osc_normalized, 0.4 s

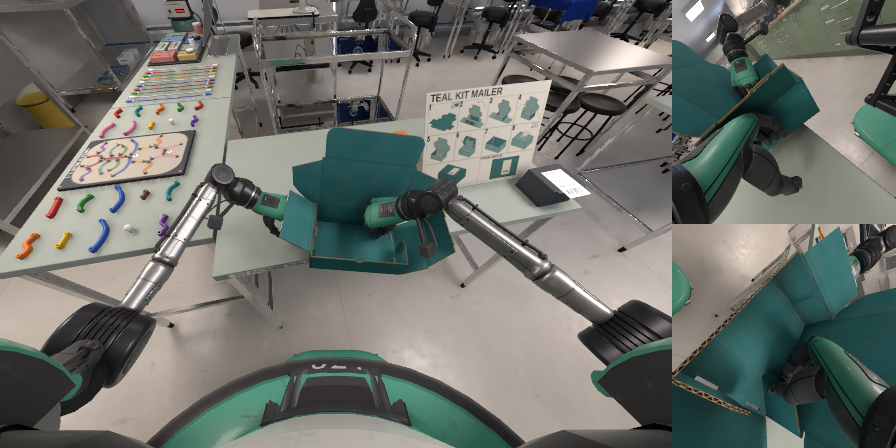R 462 -117 828, 33 -13 -94, 11 99 -9, 0, tips 24 31 126, 21 43 122, 5 42 120, -12 46 120, -17 45 106. L 446 122 829, -2 -18 -98, 9 98 -18, 67, tips 15 -7 124, 21 -87 125, 4 -92 125, -13 -88 121, -28 -89 109. Base. Head 0 50. Camera 103 1 1344, 59 0 -81, 0 -100 0

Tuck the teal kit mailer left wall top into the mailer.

[0.000, 0.000, 0.000, 0.000, 0.000, 0.000, 1.00, 0.000, 0.000, 0.000, 0.000, 0.000, 0.000, 0.000, 0.000, 0.000, 0.000, 0.000, 0.000, 0.000, 0.000, 0.000, 0.000, 0.000, 0.000, 0.000, 0.000, 0.000, -0.54, 0.000, 0.000, 0.000, 0.000, 0.000, 0.000, 0.001, 0.016, 0.000, 0.000, 0.000, 0.000, 0.000, 0.000, 0.000, 0.287, -0.072, 0.210, 0.000, 0.000]
